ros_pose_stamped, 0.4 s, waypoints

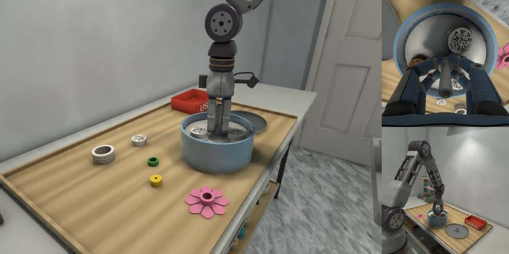R 759 140 97, 0 0 -100, -48 88 0, 9, tips 18 -12 148, 18 13 148, -18 14 147, -18 -13 147. Base. Camera 509 640 362, 50 -75 -44, -83 -56 1
pose: {position: {x: 0.7587, y: 0.1400, z: 0.0969}, orientation: {x: 0.248, y: -0.969, z: 0.001, w: 0.002}}
gripper: {position: 0.0090}
thumb: {thumb_x: 0.0185, thumb_y: -0.0119, thumb_z: 0.1476}
index: {index_x: 0.0184, index_y: 0.0131, index_z: 0.1476}
middle: {middle_x: -0.0184, middle_y: 0.0138, middle_z: 0.1473}
ring: {ring_x: -0.0184, ring_y: -0.0128, ring_z: 0.1474}
base: {forward: 0.0000, left: 0.0000, turn_left: 0.000}

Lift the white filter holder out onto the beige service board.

pose: {position: {x: 0.7587, y: 0.1400, z: 0.1009}, orientation: {x: 0.244, y: -0.970, z: 0.001, w: 0.002}}
gripper: {position: 0.0000}
thumb: {thumb_x: 0.0185, thumb_y: -0.0059, thumb_z: 0.1446}
index: {index_x: 0.0184, index_y: 0.0051, index_z: 0.1436}
middle: {middle_x: -0.0184, middle_y: 0.0058, middle_z: 0.1443}
ring: {ring_x: -0.0184, ring_y: -0.0068, ring_z: 0.1444}
base: {forward: 0.0004, left: 0.0000, turn_left: 0.000}
